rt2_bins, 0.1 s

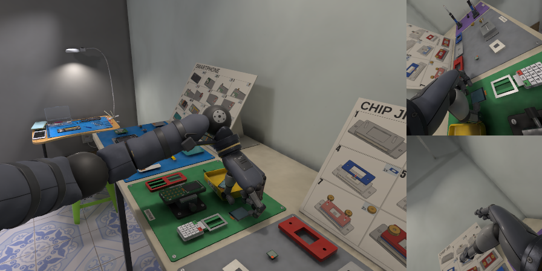R 531 -84 284, 52 85 9, 76 -51 41, 96, tips 15 -12 123, 21 106 124, 4 106 125, -13 107 122, -28 104 102. L 550 438 11, 0 0 -100, -42 91 0, 27, tips 16 -17 106, 16 -76 108, 6 -44 74, -10 -40 66, -21 -39 59. Camera 314 -10 406, 28 88 -38, 95 -30 1

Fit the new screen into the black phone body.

0 128 128 128 128 128 128 0 128 128 128 128 128 128 128 128 128 128 128 128 128 128 128 128 128 125 128 129 131 182 128 128 128 128 128 128 128 128 128 128 128 128 128 128 128
